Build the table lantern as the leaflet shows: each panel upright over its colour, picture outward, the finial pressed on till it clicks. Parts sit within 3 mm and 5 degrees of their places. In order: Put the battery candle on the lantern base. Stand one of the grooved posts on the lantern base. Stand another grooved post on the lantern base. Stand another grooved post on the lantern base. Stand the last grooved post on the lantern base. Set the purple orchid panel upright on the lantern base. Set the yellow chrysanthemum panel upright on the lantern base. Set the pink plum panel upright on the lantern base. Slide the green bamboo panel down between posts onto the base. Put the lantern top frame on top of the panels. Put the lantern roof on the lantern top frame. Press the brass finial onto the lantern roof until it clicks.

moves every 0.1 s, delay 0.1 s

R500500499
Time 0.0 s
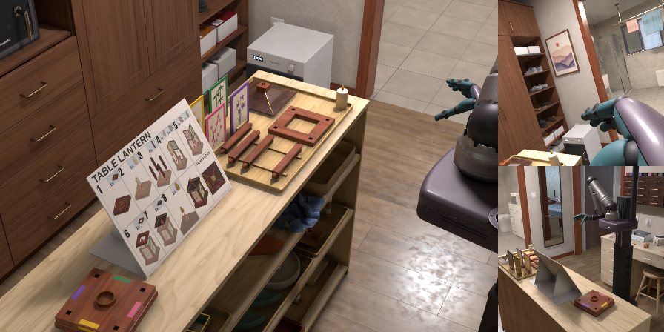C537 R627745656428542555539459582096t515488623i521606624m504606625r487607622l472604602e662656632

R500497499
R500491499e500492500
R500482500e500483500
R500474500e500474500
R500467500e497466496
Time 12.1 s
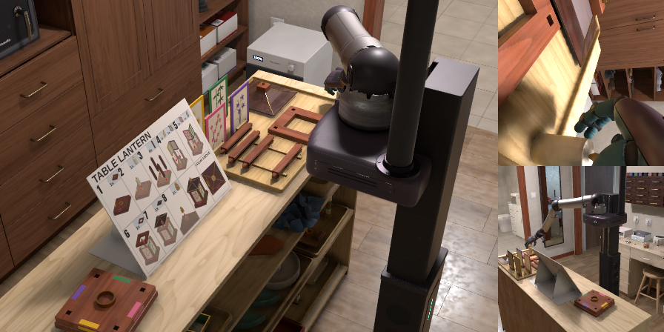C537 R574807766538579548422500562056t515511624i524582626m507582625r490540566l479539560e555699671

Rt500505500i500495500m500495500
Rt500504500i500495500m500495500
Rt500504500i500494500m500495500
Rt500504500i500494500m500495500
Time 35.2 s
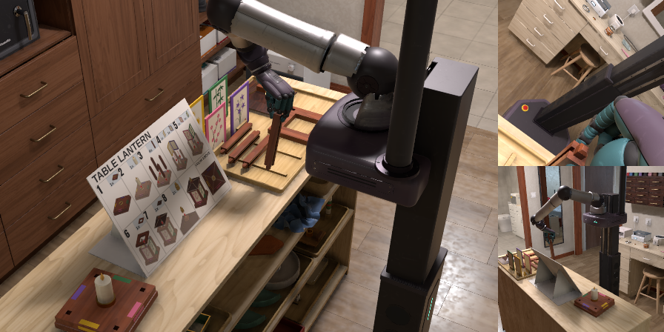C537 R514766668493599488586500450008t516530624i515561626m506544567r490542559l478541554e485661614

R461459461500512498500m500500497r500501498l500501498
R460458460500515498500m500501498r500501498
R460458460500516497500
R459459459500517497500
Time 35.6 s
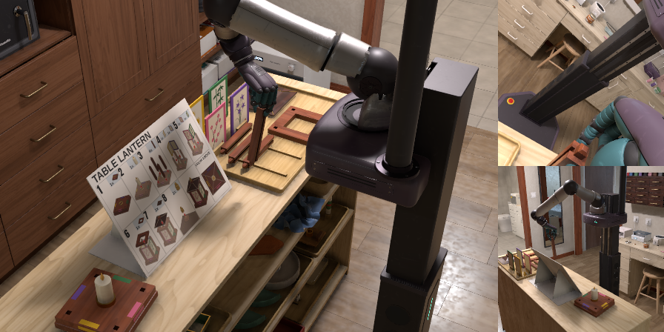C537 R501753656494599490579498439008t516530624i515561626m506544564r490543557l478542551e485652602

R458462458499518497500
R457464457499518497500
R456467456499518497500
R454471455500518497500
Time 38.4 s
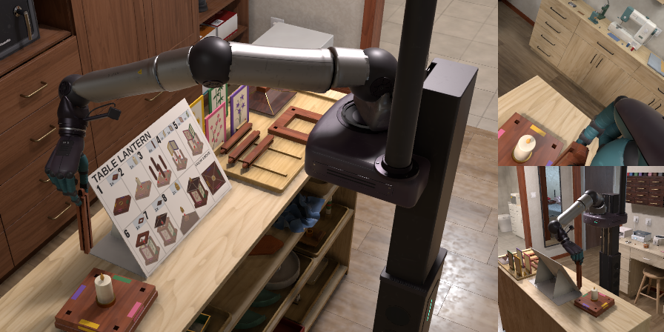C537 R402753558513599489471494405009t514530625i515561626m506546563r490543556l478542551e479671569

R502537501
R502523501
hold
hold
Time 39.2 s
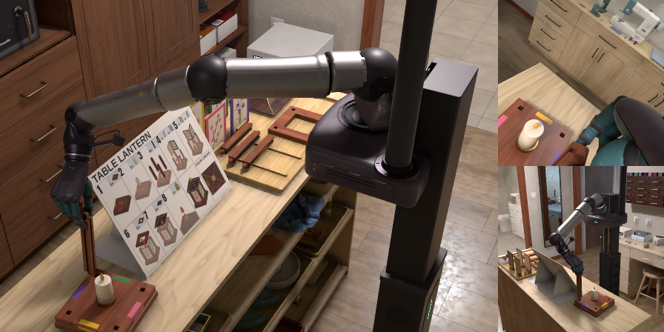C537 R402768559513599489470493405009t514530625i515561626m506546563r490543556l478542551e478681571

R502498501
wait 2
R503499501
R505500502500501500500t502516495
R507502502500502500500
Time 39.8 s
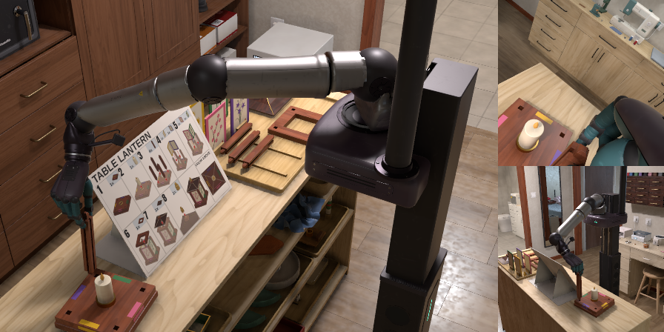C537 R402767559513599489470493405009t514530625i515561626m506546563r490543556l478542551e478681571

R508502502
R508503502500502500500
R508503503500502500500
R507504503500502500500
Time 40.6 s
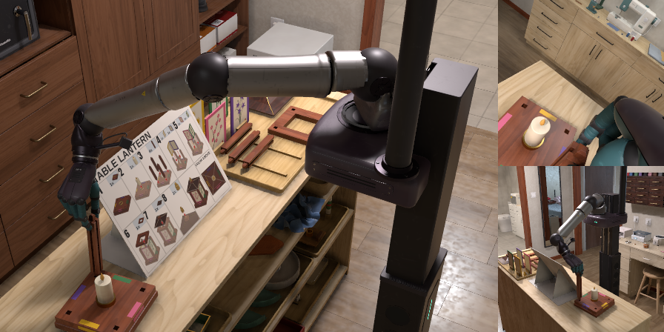C537 R405770560512599489467494406009t515530625i515561626m506546563r490543556l478542551e478679569

R498504499501500498500
R496504498502500497500
R495503497502500497500
R495503497502500497500
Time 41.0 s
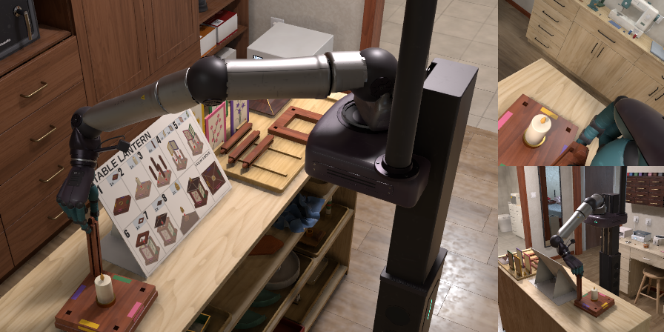C537 R404772559515598490467496406009t515530625i515561626m506546563r490543556l478542551e478683570

R496503497502500497500
R498504498
R500505499
R501504500
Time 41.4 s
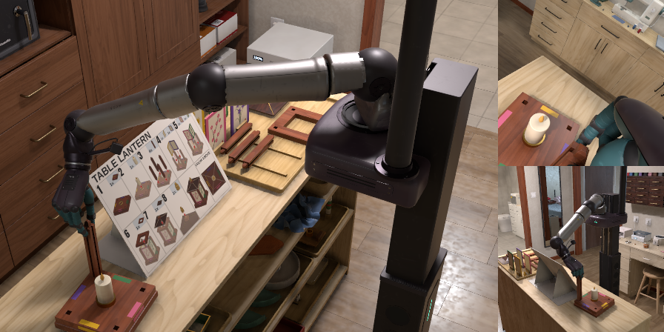C537 R403774558518598492467499406009t515530625i515561626m506546563r490543556l478542551e477687572

hold
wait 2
R502499500t502510498i502491498
Rt500502500i500499500
Rt500498500i500502500
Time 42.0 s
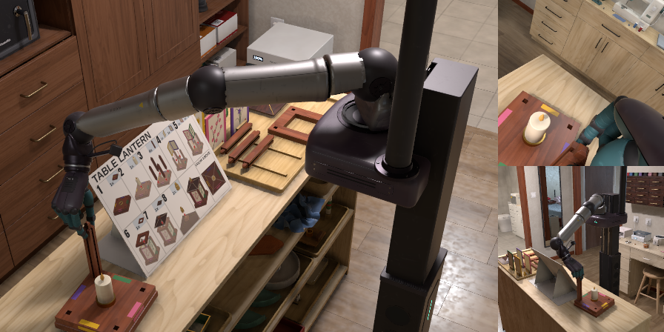C537 R403775558518598492467499406010t515529625i516562626m506546563r490543556l478542551e477688572

Rt500496500i499503500
Rt500493499i499508499m500500502r500499501l500499501
R502498501t500490499i499512499m500501504r500498504
Rt500494500i500509500m500499505l500499503
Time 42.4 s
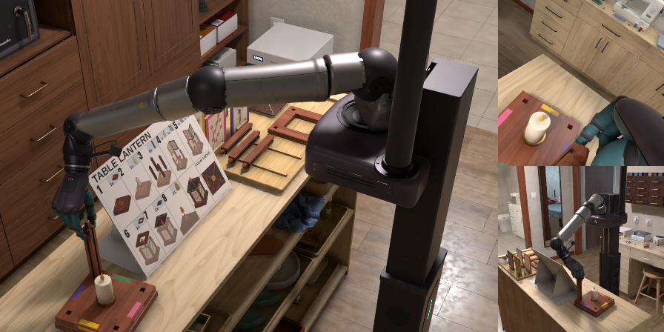C537 R403775558518598492467499406021t515522624i515569625m506546565r490542558l478541552e477688572

Rt500498500i500504500m500498508r500499507l501498506
Rm500498507
Rr500500504l500500503
Rr500500502l500500502
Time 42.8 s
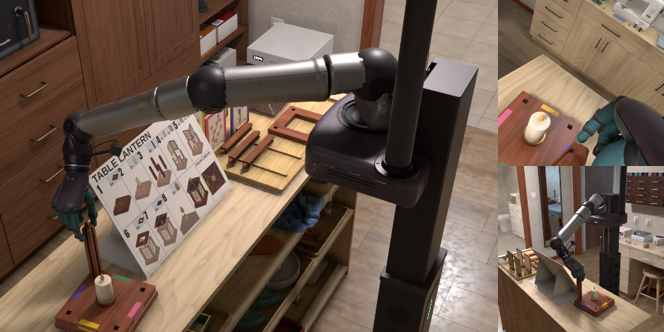C537 R403774559518598492467499406024t515520624i515574625m507544573r490541564l478539558e477687572

Rm500500501
R501492500
R500480501r500500501
R502466506l501500501
R507456515
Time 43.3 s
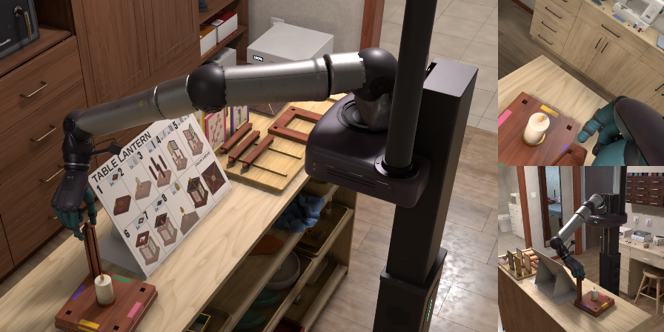C537 R402773559518598492467499406024t515520624i515574625m507543574r490540566l478539559e477686572

R517456527500502501500
R529465540501505502500
R539476549502510504500
R544485553503515506500
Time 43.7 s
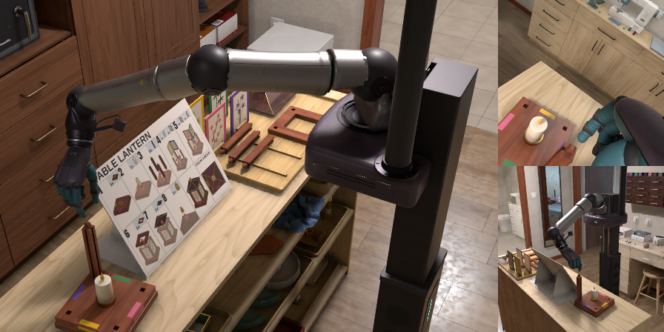C537 R406760566517598492465499406024t515520624i515574625m507543574r490540566l479539560e479672570

R545491552504519507500
R544495550505522508500
R543497547506523508500
R542498546507523507500e515470494
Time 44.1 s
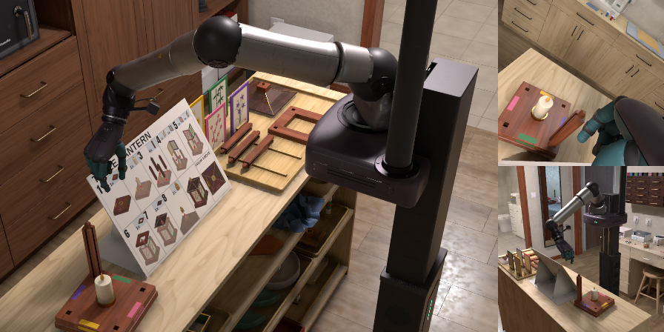C537 R420756585506600494445498417024t515520624i515574625m507543574r490540566l479539560e485653567

R542499546508523507500e513475495
R542499546508523507500e512479497
R541500546509523506500e510482499
R541501546509523506500e508486499
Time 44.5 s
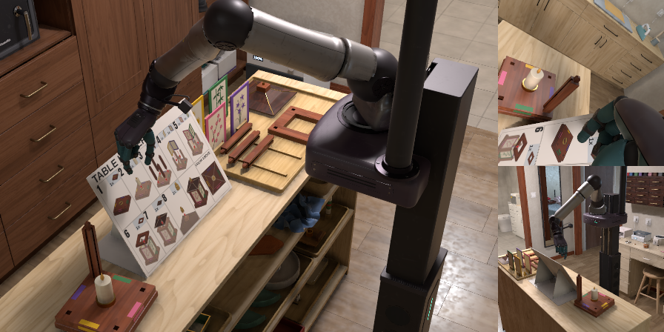C537 R431756598498600500427499432024t515520624i515574625m507543574r490540566l479539560e488646566

R540502545509523505500
R540504544510523505500
R540506545510523504500
R539508545510523503500e497506498
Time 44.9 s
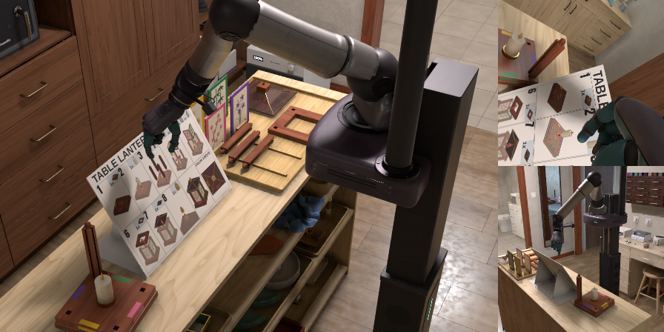C537 R443756613493599511412499453024t515520624i515574625m507543574r490540566l479539560e491642566

R539510544510523503500e494513496
R538513543511523502500e491519494
R537516543511523502500e488525495
R536518543511523501500e486530495
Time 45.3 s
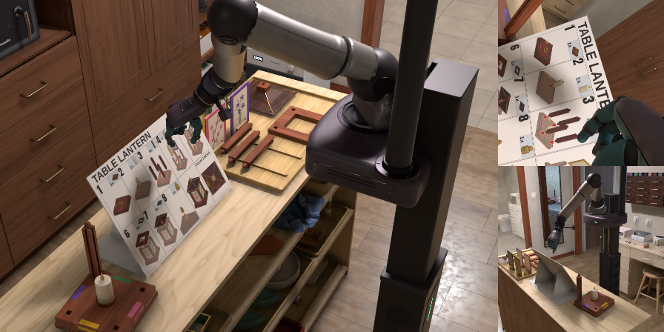C537 R456760630494596526402500480024t515520624i515574625m507543574r490540566l479539560e488647565

R536521543511523500500e485536495
R535524542511523500500e485541494
R534527540511523499500e486546495
R533530539511523499500e486549493
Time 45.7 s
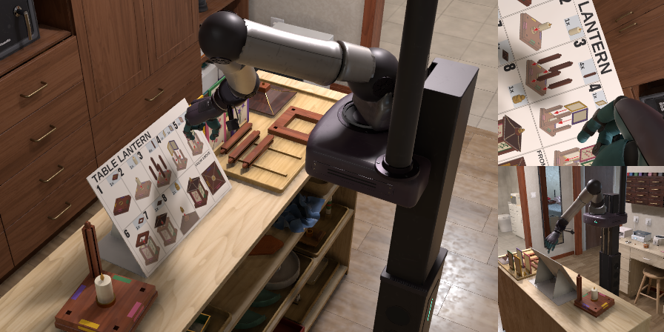C537 R466766643501593536400500503024t515520624i515574625m507543574r490540566l479539560e485656564

R531532538511523498500e488552492
R530534538511523497500e491557495
R531537539510522497500e492558499
R533540541509520496500e493560507
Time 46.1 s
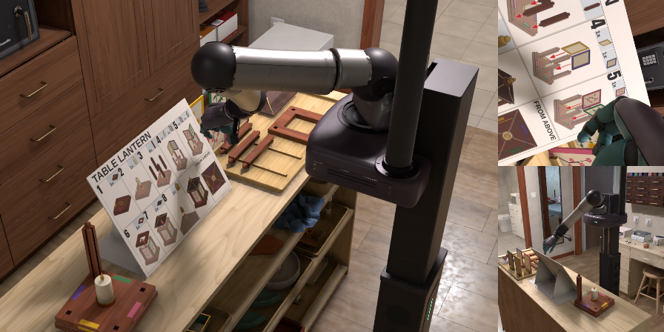C537 R477776656514588545404500528024t515520624i515574625m507543574r490540566l479539560e480672563

R533541541507516497500e495560516
R531541538505511498500e497557521
R525537531503506499500e500551521
R518534522
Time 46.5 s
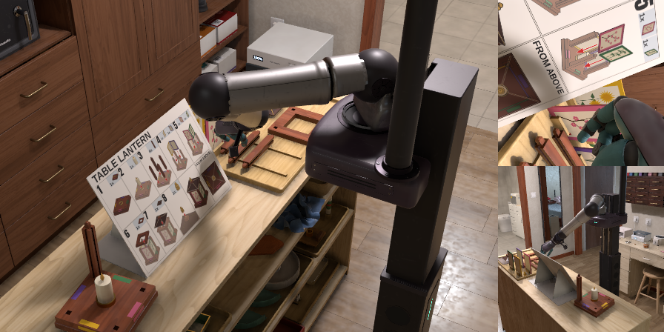C537 R487789669526583549412500547024t515520624i515574625m507543574r490540566l479539560e478691568

R511525514
R506515507
hold
hold
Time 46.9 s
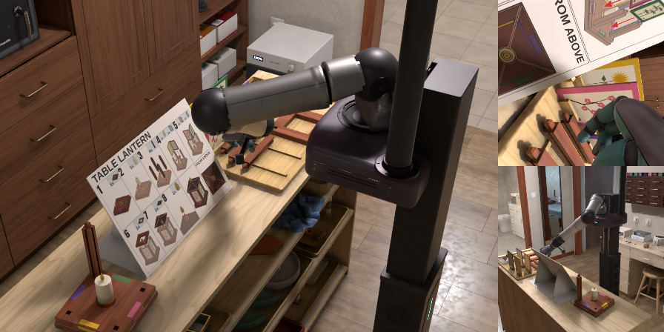C537 R492798675528583549413500549024t515520624i515574625m507543574r490540566l479539560e479702572

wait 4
R501500501
hold
hold
hold
R503511504t500503500i500496500
R506522508t501515497i502485497m500500498r500500498l500500498
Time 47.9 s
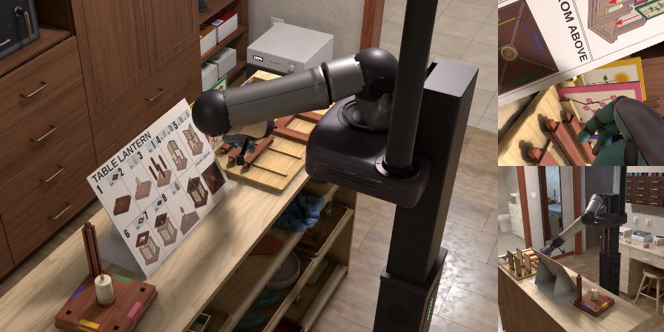C537 R492799675527583549413500549024t515520624i515574625m507543574r490540566l479539560e479703573

R508533512t501505499i501495499m499500500r500500499l500500499
R509537513t501516496i502485496m500500498r500500498l500500498
R508534512t500500501i500500501m500500501r500500501l500500501
R507528509t501508498i501492498m500500498r500500498l500500499
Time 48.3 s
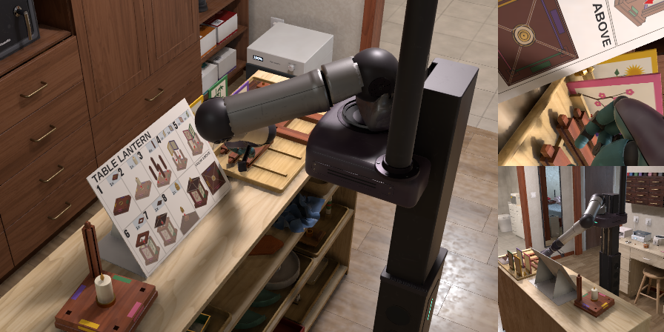C537 R493809679528583549413500549003t516533622i517560623m506543572r490540565l479539558e481713577

R505517506t499490503i498510503m500500502r500500501l500500501
R504510503t499490502i498510502
Rt499489503i498511502
Rt500495501i499504500
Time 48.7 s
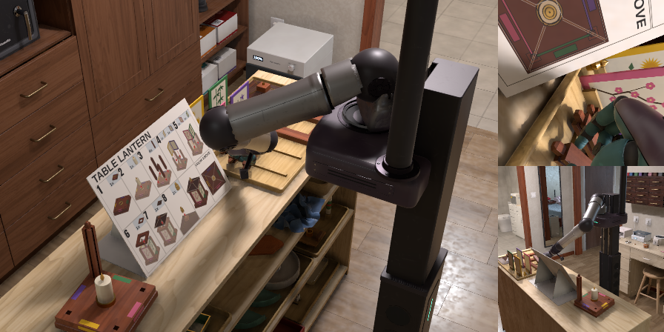C537 R495815681528583549413500549016t515525624i515568625m506543574r490540566l479539559e482717579

Rt500499500i500501500
Rt500502500i500498500
hold
Rt500506500i500494500
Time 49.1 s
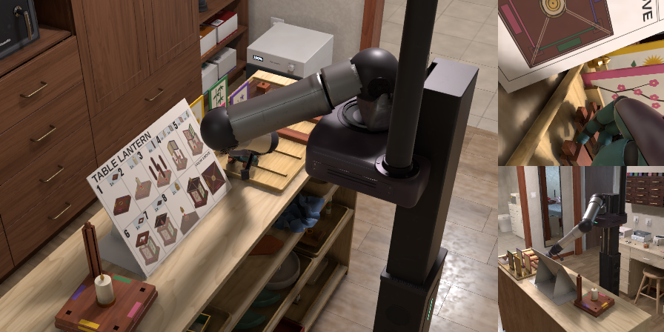C537 R495815681527583549413500549018t515524625i515570626m506543574r490540566l479539559e482718579

Rt500507500i500494500
Ri500494500
Rt500505500i500494500
Rt500502499i500497499
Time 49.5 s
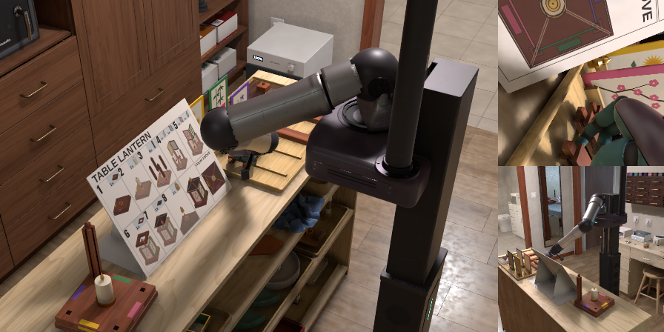C537 R495815681527583549413500549010t515529625i515565626m506543574r490540566l479539559e482718579

Rt501505498i501495498m500500498r500500499l500500499
R501498501m500500497r500500497l500500498
R501491501t501507499i501494499m500500497l500500497e498495499
R502482502t500506499m500500497r500500497e495486500
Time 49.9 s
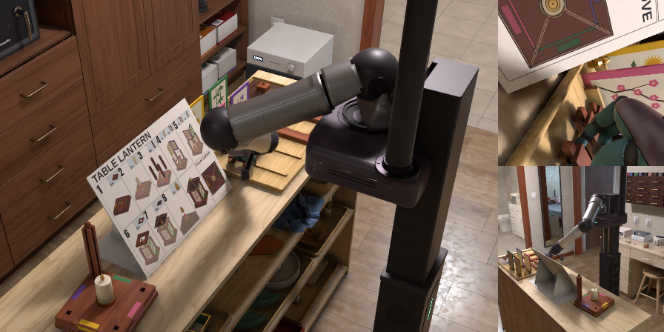C537 R495814681527583549413500549008t515530624i515563625m507544572r490540563l478539557e482717579

R503470504e492477502
R505460507e490468507
R508453512m500500498r499501499l500501499e489462514
R512449517499501501500e490458522
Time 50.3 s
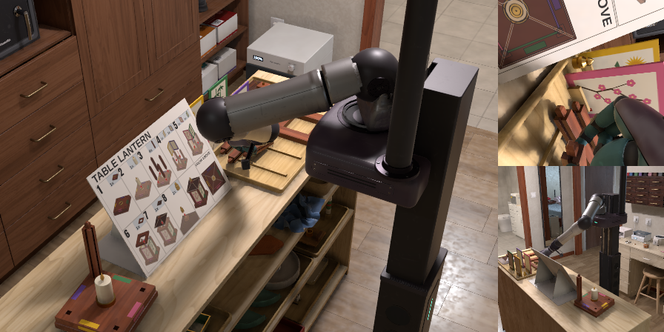C537 R496803683527582549413500548008t515530625i515563626m507544569r490541562l478540556e479708581

R515449523e492458529
R518451529498501501500e495461535
R521456534498500501500
R523460538498500501500
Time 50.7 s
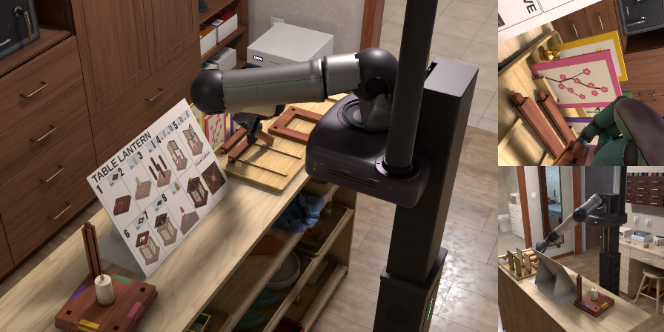C537 R500787691527583548413500549008t515530625i515563626m507544568r490541561l478540555e477696591

R525464540498500501500
R525467539
R520468531
R514470521e506480522
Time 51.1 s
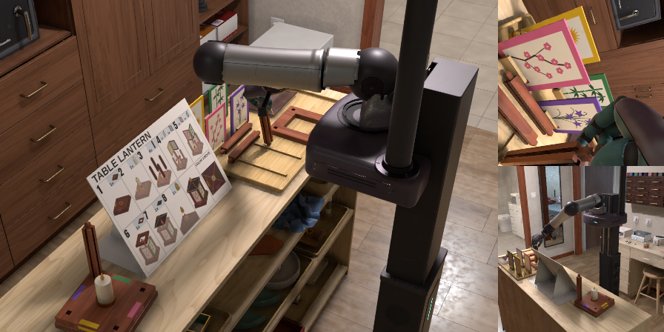C537 R507776704526585546413500549008t515530625i515563626m507544568r490541561l478540555e479687605

R508478511e503486510
Re501494503
R502495502
hold
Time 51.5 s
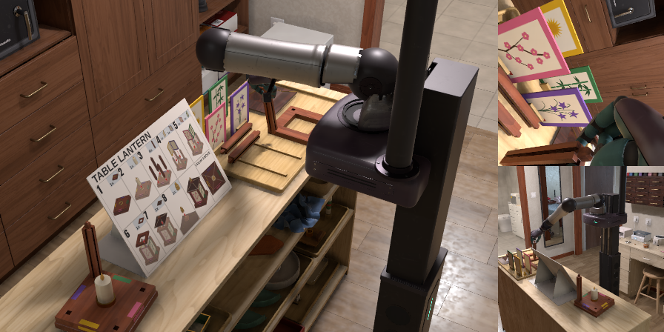C537 R509771707526585546413500549008t515530625i515563626m507544568r490541561l478540555e480683608

R501499500
hold
hold
hold
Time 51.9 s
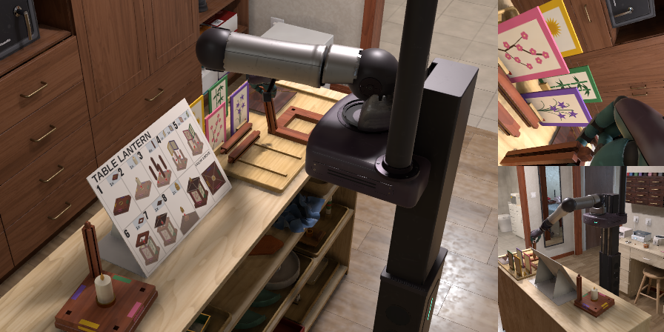C537 R509771707526585547413500549008t515530625i515563626m507544568r490541561l478540555e480683608

R501500499
hold
hold
R495492491t501510497i501490497r500500499
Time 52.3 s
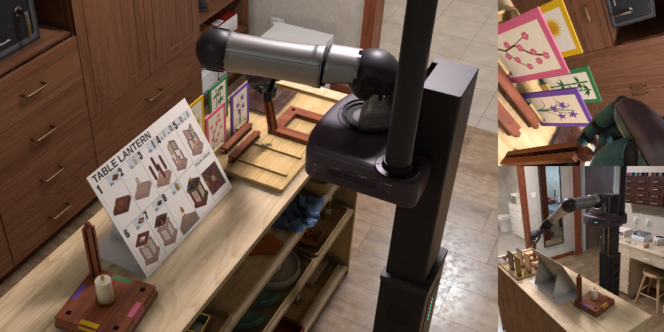C537 R509771707526585547413500549008t515530625i515563626m507544568r490541561l478540555e480683608

R489483482500499500500t502515496i502486496m500500498r500501498l501500498
R481473470500498500500t502516495i503484495m500500497r500501497l501501498e495474465
R476466462500496500500m500500497l501501498e496466456
R472461456499494500500i502485495m500500497r500501497l500501498e499459450
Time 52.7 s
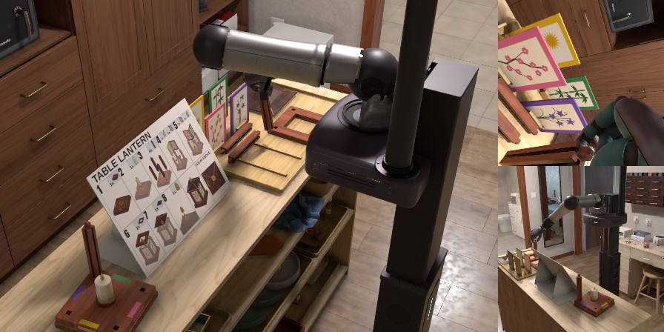C537 R504764699525585547412500547007t516531624i516563626m507544566r490542559l479541553e478676598

R471458453499491500500m500501498e504454449
R470457452498488500500e509451450
R470457451498486500500e515449452
R470456451497484499500e520449453
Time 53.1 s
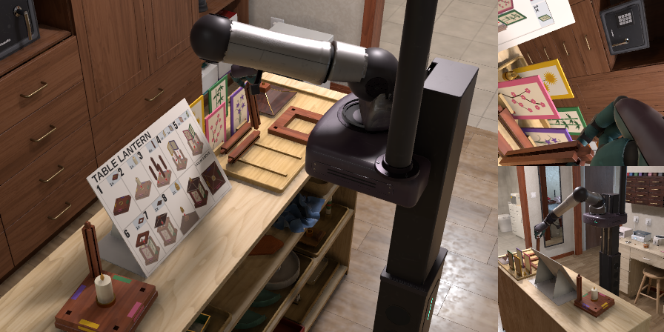C537 R494750683520585549407501536008t516531624i515563626m507545564r490543557l478542552e480661582

R470456451497483499500e525449455
R470457451497483499500e530450456
R469458451497483500500e534451458
R469460450497483500500e538454460
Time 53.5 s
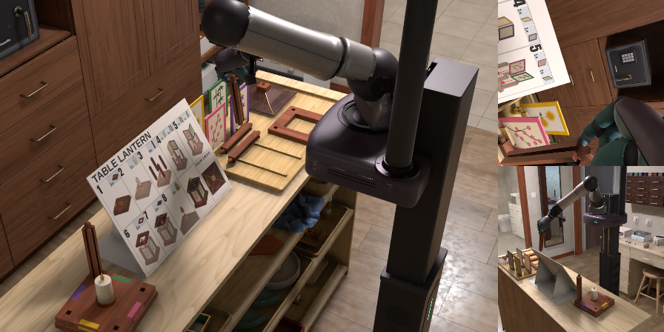C537 R483737667511586549402502518008t516531624i515563626m507545564r490543557l478542552e489645567

R468462450497482500500e541457462
R468465448497482499500e543462465
R466468447497482499500e543467467
R465472445497483499500e542472470
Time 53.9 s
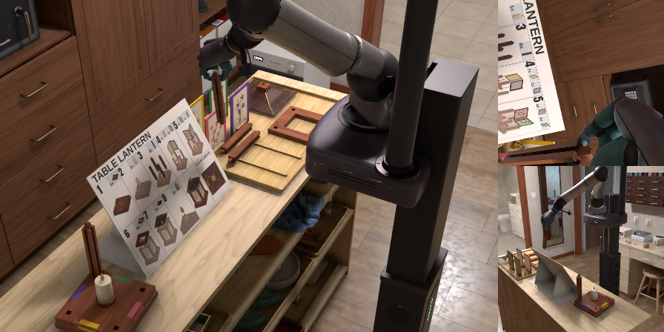C537 R473726652503588548400503500008t516531624i515563626m507545564r490543557l478542552e499634557

R464476444497483500500e538478473
R464480443497483500500e534483477
R463483442497482499500e529488480
R462487442497482499500e524492482
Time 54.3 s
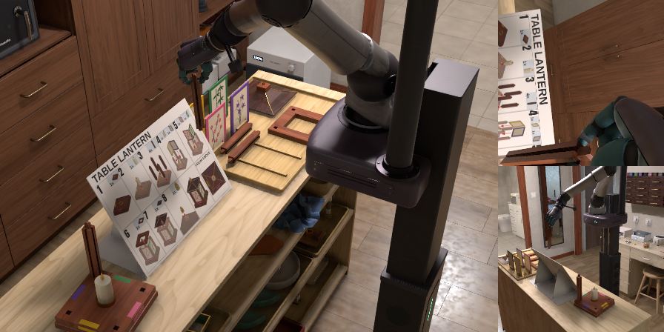C537 R461719634494589545402504481008t516531624i515563626m507545564r490543557l478542552e512626548

R462491441497482499500e519496485
R462494441496483500500e514499487
R462496441496483500500e509502488
R461497441496483500500
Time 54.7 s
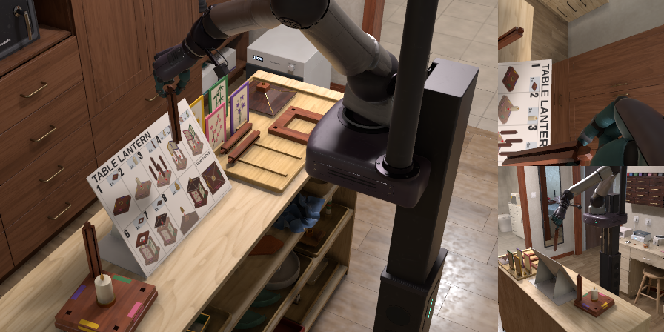C537 R446716612486591539409504460008t516531624i515563626m507545564r490543557l478542552e520625541

R462499441497482499500
R461499441497482499500t500515496i502484495m500500499r500501499l500500499
R462499441497482499500e496510492
R461498440496483500500e493512492
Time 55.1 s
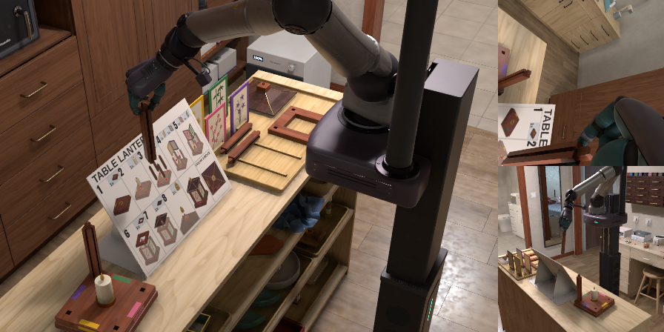C537 R433716592480592533418504442008t515531625i515563626m507545563r490543556l478542551e520627539

R462498440496483500500
R462498441496483500500
R462499441497482499500
R461499442497482499500
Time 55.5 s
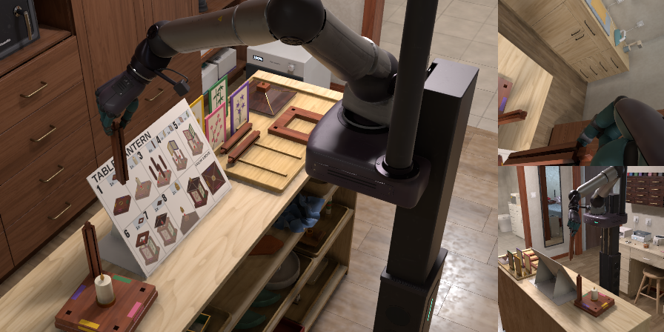C537 R420716572476594525431502427008t515531625i515563626m507545563r490543556l478542551e516631537

R461500441497482499500
R461502441496483500500e477525498
R462505442496483500500
R463511442496484500500
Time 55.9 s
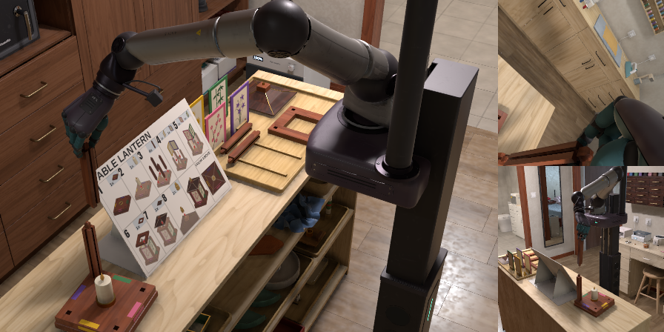C537 R408716554473595518445500417008t515531625i515562626m507545563r490543556l478542551e511636537

R464518445497486500500
R467530450498488500500
R471541456498490500500
R480554468498493500500
